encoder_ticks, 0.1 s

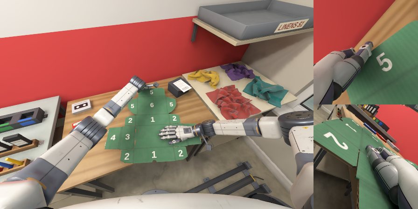R joints 62 47 -116 85 1 35 46, 421 -120 685, 1 45 -90, 3 89 45, 30, tips 54 104 74, 27 144 96, 4 154 101, -18 145 97, -40 123 85. L joints 52 4 -47 52 16 -60 38, 728 59 770, 1 0 -100, -100 0 -1, 0, tips 65 -95 80, 23 -81 105, 5 -84 111, -13 -78 106, -32 -69 91. Torso joints 672. Base. Camera 126 -4 1379, 64 -3 -76, -5 -100 0
2756,2578,724,3010,2055,2443,2567,30,54,104,74,27,144,96,4,154,101,-18,145,97,-40,123,85,2638,2096,1510,2645,2226,1361,2483,0,65,-95,80,23,-81,105,5,-84,111,-13,-78,106,-32,-69,91,672,0,0,2048

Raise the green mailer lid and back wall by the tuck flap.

2756,2575,717,3009,2050,2429,2569,26,54,104,75,27,140,100,3,149,106,-18,142,101,-39,123,85,2637,2132,1526,2783,2236,1245,2488,0,65,-96,80,23,-80,105,5,-84,111,-13,-79,105,-32,-69,91,672,0,0,2048
